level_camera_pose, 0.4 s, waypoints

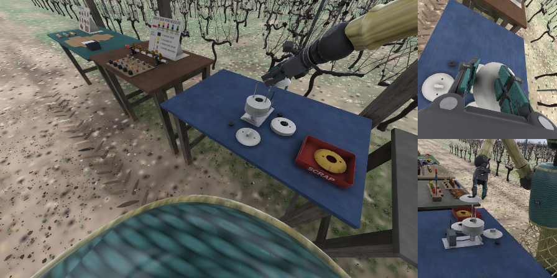R 265 277 586, -37 69 62, 70 -23 68, 42. Base. Camera 557, 0 76 65, 100 0 0
R566569396463569562570477568042 B500500500

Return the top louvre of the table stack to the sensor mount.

R557569402464569563571477566037
